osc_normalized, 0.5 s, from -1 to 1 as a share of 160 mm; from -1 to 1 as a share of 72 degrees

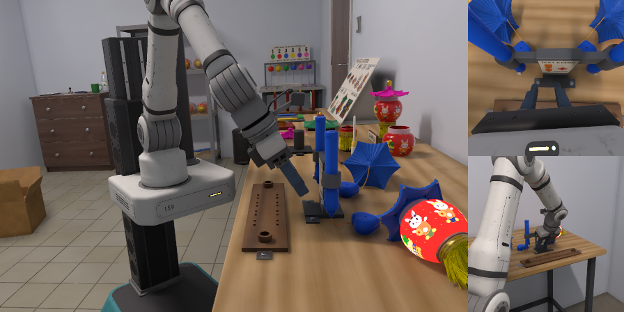R 606 51 48, 29 43 -86, 82 -57 -1, 34. Base. Camera 1089 -415 287, -81 53 -25, 56 82 -6

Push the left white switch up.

[-0.203, 0.215, -0.015, -0.002, -0.004, -0.067, 0.39, 0.000, 0.000, 0.000]
